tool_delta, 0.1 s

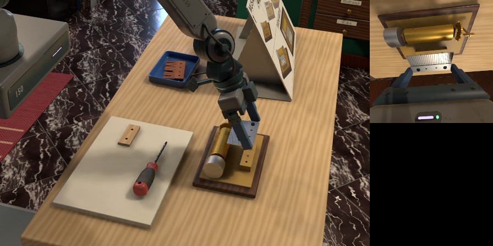R 180 796 1090, 43 89 -12, 25 1 97, 99. Base. Camera 898, 2 58 81, 100 -4 0

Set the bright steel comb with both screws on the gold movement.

R503503509499500500491 B500500500
